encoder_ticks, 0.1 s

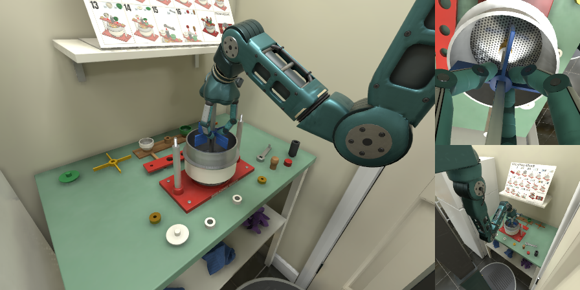R joints -18 -3 122 -16 -80 -156, 405 78 969, 3 3 -100, -99 15 -2, 18, tips 0 -22 152, 9 5 152, -16 9 152. Torso joints 811. Base. Camera 1 360 1237, 68 -50 -53, -55 -83 6
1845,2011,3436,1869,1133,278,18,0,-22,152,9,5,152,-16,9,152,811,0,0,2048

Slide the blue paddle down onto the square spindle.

1844,2010,3437,1869,1134,279,3,0,-11,147,1,-2,147,-6,1,146,811,0,0,2048
